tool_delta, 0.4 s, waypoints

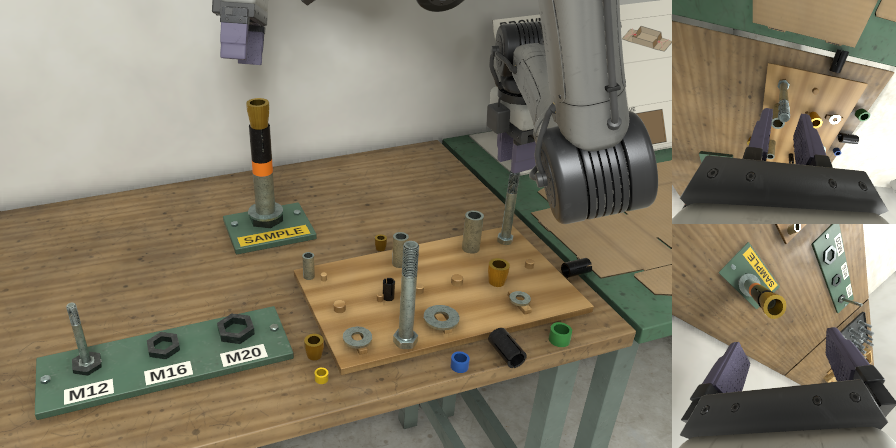R -149 371 1057, -9 91 -41, -11 -41 -90, 94. L 274 504 959, 7 100 3, 33 0 -94, 29. Base. Camera 672, 0 55 84, 100 1 0

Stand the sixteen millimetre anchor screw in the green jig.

R500500500 L499501557500500500500 B500500500
